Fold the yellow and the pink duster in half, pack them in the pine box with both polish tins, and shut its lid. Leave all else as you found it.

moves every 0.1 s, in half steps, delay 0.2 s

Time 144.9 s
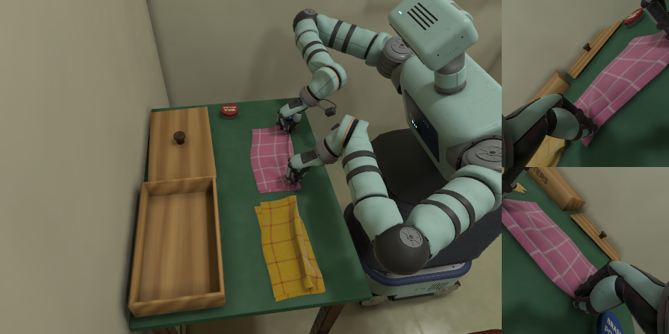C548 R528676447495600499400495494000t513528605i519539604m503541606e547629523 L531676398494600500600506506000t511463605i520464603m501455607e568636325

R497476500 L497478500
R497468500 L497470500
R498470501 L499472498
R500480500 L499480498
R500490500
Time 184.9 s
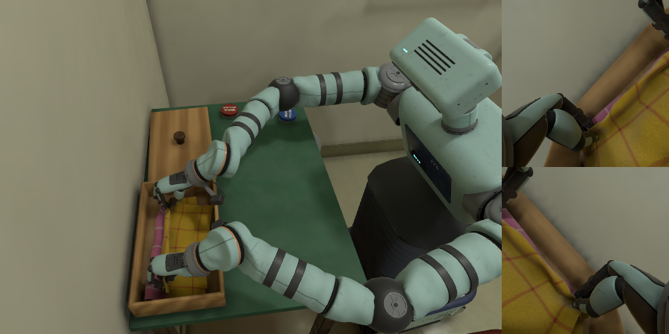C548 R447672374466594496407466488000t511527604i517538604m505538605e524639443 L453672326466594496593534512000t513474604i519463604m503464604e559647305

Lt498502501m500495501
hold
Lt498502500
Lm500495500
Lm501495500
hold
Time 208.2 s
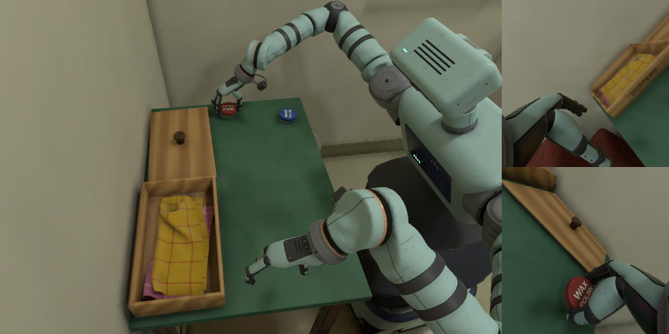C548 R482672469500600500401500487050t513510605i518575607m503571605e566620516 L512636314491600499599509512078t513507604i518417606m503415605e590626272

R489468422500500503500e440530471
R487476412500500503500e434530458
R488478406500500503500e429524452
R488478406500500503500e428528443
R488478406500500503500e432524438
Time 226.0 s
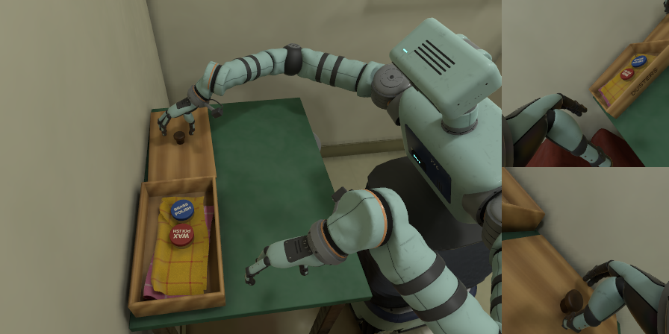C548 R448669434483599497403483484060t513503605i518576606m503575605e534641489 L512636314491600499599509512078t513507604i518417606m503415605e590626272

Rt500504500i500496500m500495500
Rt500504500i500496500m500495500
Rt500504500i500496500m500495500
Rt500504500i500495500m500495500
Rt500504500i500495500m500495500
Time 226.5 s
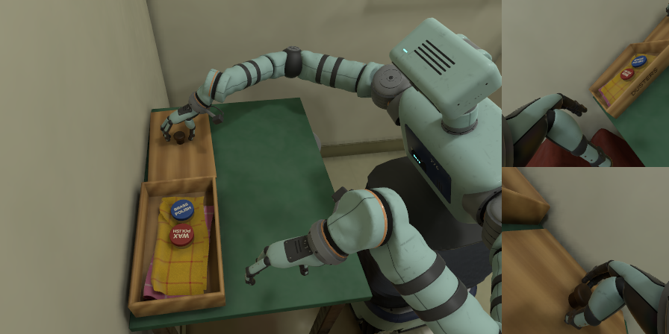C548 R448672434483599497403483484049t513508605i518570605m503568605e534642489 L512636314491600499599509512078t513507604i518417606m503415605e590625272

Rt500504500i500495500m500495500
Rt500504500i500495500m500495500
Rt500504500i500495500m500495500
Rt500504500i500494500m500495500
Rt500505500i500494500m500495500
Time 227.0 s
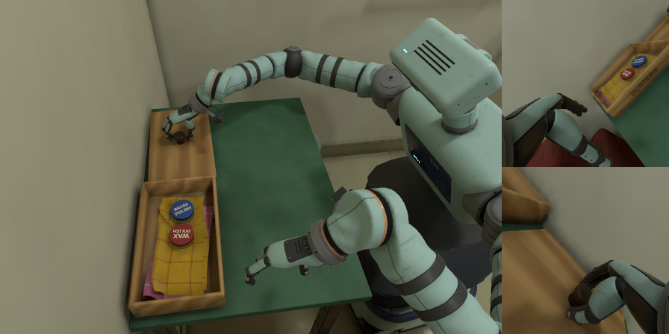C548 R448672434483599497403483484036t513514605i518563606m503561605e534642489 L512636314491600499599509512078t513507604i518417606m503415605e590626272

Rt500505500i500494500m500494500
Rt500505500m500494500
Rt500505500i500499500m500499500
Rt500504499i500496499m500499499
Rt501510498i500492498m500497498
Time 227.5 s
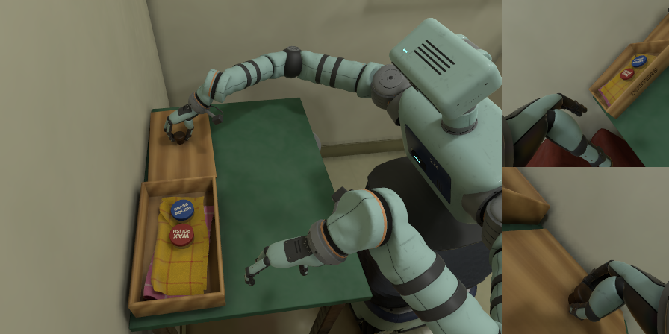C548 R448672434483599497403483484023t513520605i518557606m503554606e534642489 L512636314491600499599509512078t513507604i518417606m503415605e590626272

Rt501515496i500488496m500494497
hold
Rt501516496i499488497m500494498
hold
hold
R503492500
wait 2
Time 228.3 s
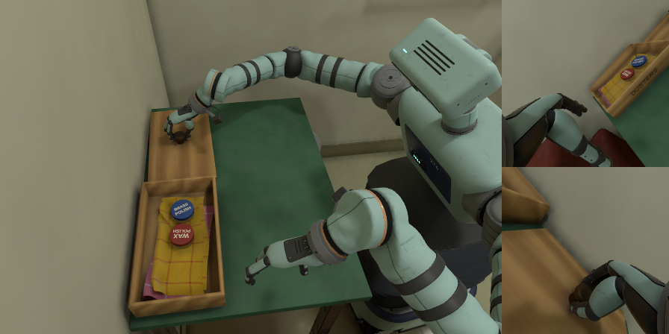C548 R448672434484599497403483484020t513521605i518555606m503552605e534642489 L512636314491600499599509512078t513507604i518417606m503415605e590625272

hold
R504484499
R506472501
R507454500
R510438500
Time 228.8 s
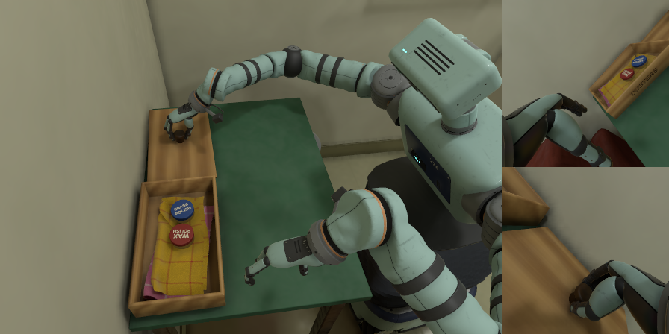C548 R448669434483599497403483484019t512521605i518554606m503551605e534641489 L511636314491600499599509512078t513507604i518417606m503415605e590625272

R508430501
R509430499
R509438491
R509446479
R512464455501502502500
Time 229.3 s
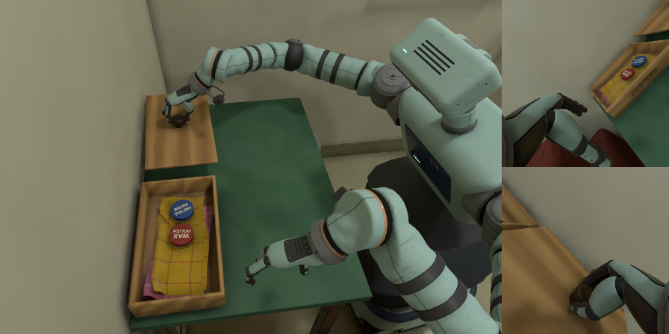C548 R450653434483599497403483484019t512521605i518554606m503551605e533635488 L512636314491600499599509512078t513507604i518417606m503415605e590625272

R515482431e478490455
R513492418
R514494412
R515494411498502501500
R517496412
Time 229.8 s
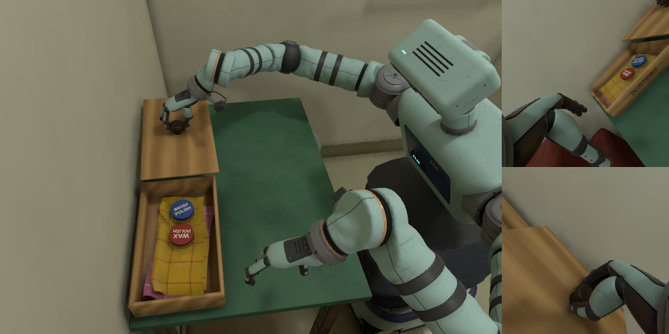C548 R452649415483598498403483484019t512521605i518554606m503551605e528632476 L511636314491600499599509513078t513507604i518417606m503415605e590626272

R517496412
R517496412
R515496414500502500500
R515496414m501497499
R515496414
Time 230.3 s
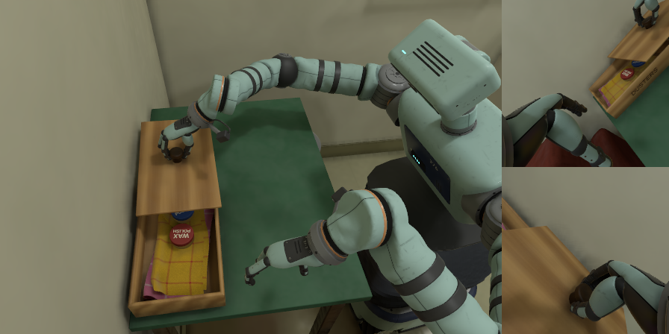C548 R455650393483599498403483486019t512521605i518554606m503551605e524632461 L512636314491600499599509513078t513507604i518417606m503415605e590626272

R515496414
R515494414
R516494415498502501500
R517496417
R515496421
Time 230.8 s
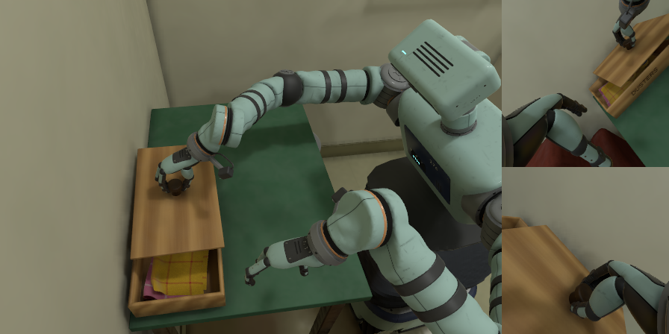C548 R458650368484599498402483487019t512521604i518554606m504552605e524630438 L512636314491600499599509513078t513507604i518417606m503415605e590626272

R512496440
R509496464500500503500
R505494487
R504494499
hold
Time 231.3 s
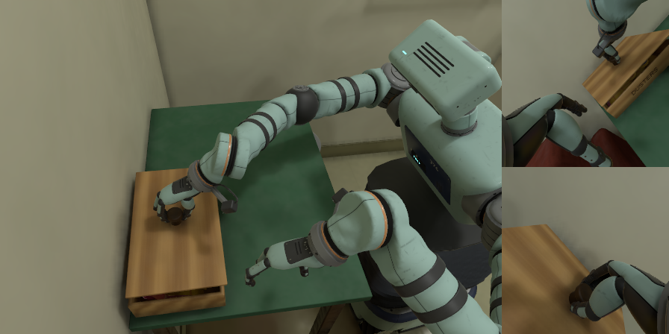C548 R460650350483599498402483488019t512521604i518554606m504552605e532627416 L512637314491600499599509513078t513507604i518417606m503415605e590626272

hold
hold
hold
hold
hold
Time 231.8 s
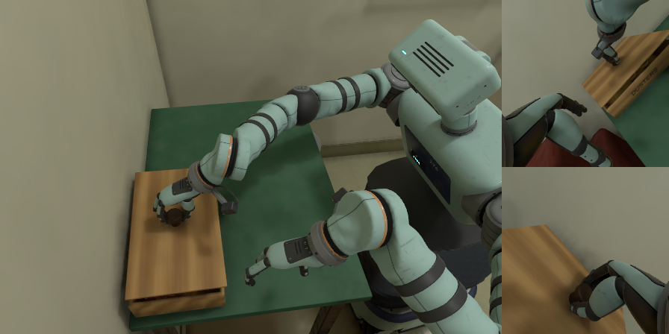C548 R460650350483598498402483487019t512521604i518554606m504552605e532627416 L512636314491600499599509513078t513507604i518417606m503415605e590626272

Rt503516496
hold
R500500503498502501500
R496506501498506501500
R498510501
R501510502500502500500
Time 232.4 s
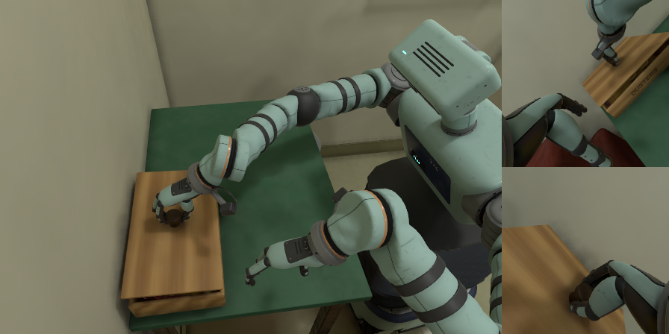C548 R459652350482598498402482490019t513521605i518554606m504552605e533627414 L512636314491600499599509513078t513507604i518417606m503415605e590626272

R502510503
R503508505
R505506507
R506502508
R507498510
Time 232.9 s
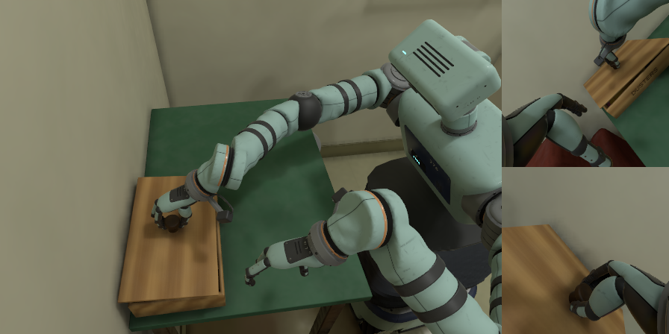C548 R458656350483598498402482491019t514521605i518554606m504552605e533629413 L512636314491600499599509513078t513507604i518417606m503415605e590626272

R507498510503502500500
R507498507e508496494
R511498505
R512496506500500500500
R511498505
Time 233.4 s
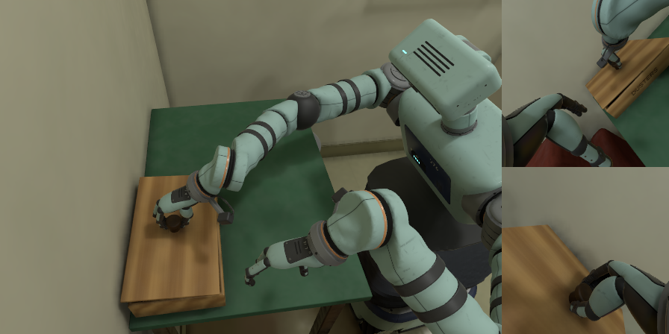C548 R459657351482598500402482491019t513521605i518554606m504552605e532629415 L512636314491600499599509513078t513507604i518417606m503415605e590625272

R508498504502500499500
R508496504500500497500
R506496505499500496500
R503498505501500494500
R502500503501500494500
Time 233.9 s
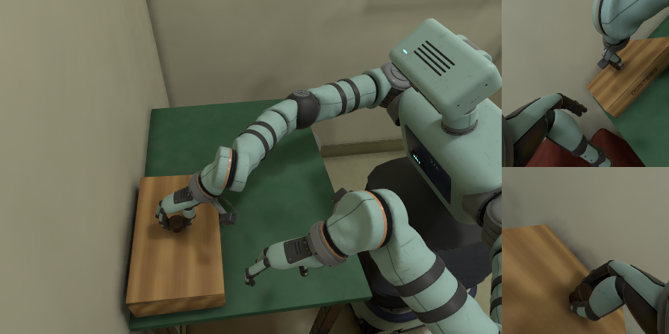C548 R460657351484599500402485491019t513521605i518554606m504552605e532629415 L512636314491600499599509513078t513507604i518417606m503415605e590625272

R503500505501500494500
R503500505
R503498505
R505498507
R505498507499500498500
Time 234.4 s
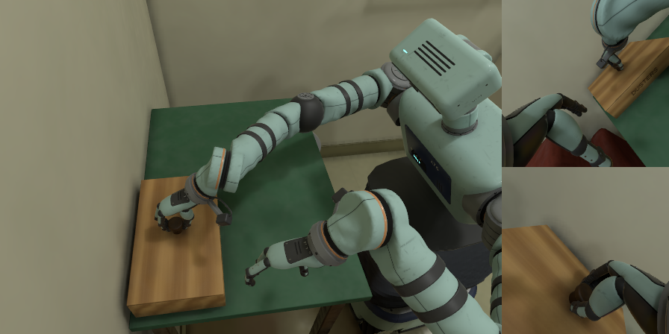C548 R459659351488599501401489491019t513521605i518554606m504552605e534629412 L512637314491600499599509513078t513507604i518417606m503415605e590625272

Rt501515495i499489496m500497499
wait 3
R506496505t501512497i500492497m500498499
Rt500505499i500497499m500499500
Rt500499500i500501500m500501500
R506494505t500499500m500501500
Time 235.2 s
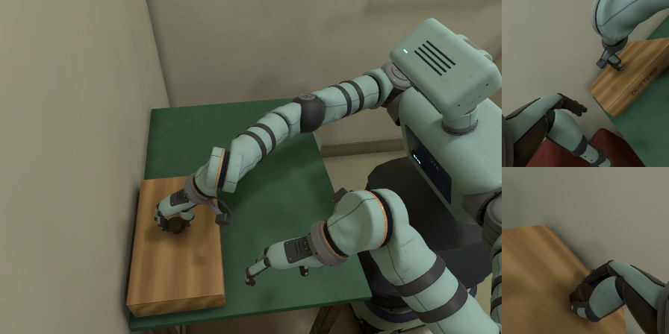C548 R459659351489599501401489491019t513521604i518554605m503552605e534629411 L512636314491600499599509512078t513507604i518417606m503415605e590625272

Rt500498500i500501500m500502500
R506492505t500498500i500502500m500503500
Rt500495500i500505500m500506500
R506492505t500488500i500512500m500513500
Rt500484500i500518499m500518499
R506494505t500483500i500518500m500519500
R506488505t500483500i500517500m500519500
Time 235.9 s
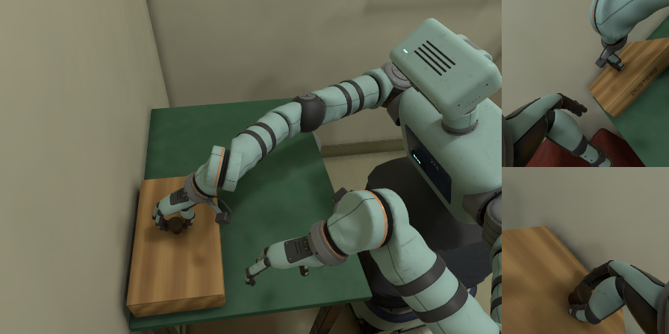C548 R459658351489599501401489491038t513512604i518564605m503562606e535628411 L512636314491600499599509513078t513507604i518417606m503415605e590625272

R506480505i500512500m500514500
R506466505t500494500i500506500
R507456507t500499500
R515454514
R523456523
